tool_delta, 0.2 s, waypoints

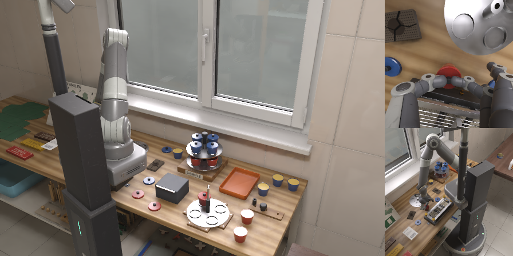R -458 1050 1652, 0 100 1, 97 0 -25, 7, tips 0 -17 156, 30 95 176, 0 14 158, -30 95 176. Base. Camera 1098, 0 48 88, 100 0 0

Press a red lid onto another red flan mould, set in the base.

R500504476500500505493t500514494i500501500m500477488r500500500 B500500500
